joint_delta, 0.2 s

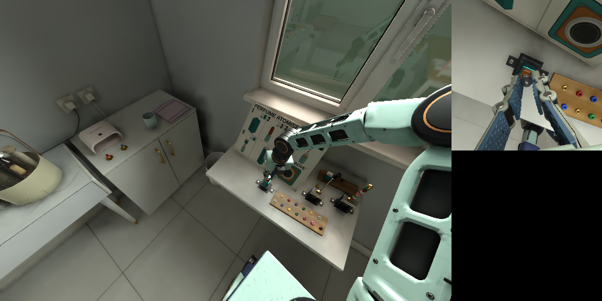R joints -13 50 38 110 -57 33 -140, 392 335 113, 8 8 -99, 74 -67 0, 17. Torso joints 388. Base. Camera -28 190 798, 43 45 -78, 72 -69 0

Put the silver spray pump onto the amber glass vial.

R496506495497495496504483
